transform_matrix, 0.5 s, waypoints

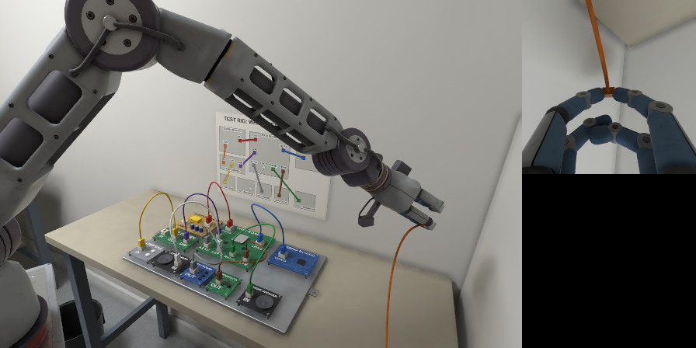R 1037 -363 250, 76 -36 -55, 35 93 -13, 9, tips 19 -12 146, 18 12 146, -18 -15 115, -18 -4 139. Base. Camera 435 -581 531, 57 74 -35, 80 -60 3
matrix: -0.554 0.345 0.757 1.037 0.091 0.930 -0.357 -0.363 -0.827 -0.129 -0.546 0.250; gripper: 0.009; thumb: 0.019 -0.012 0.146; index: 0.018 0.012 0.146; middle: -0.018 -0.015 0.115; ring: -0.018 -0.004 0.139
base: 0.000 0.000 0.000

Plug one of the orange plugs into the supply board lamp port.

matrix: -0.654 0.543 0.527 0.988 0.416 0.840 -0.349 -0.322 -0.632 -0.009 -0.775 0.335; gripper: 0.000; thumb: 0.019 0.023 0.122; index: 0.018 -0.036 0.106; middle: -0.018 -0.020 0.112; ring: -0.018 0.008 0.133
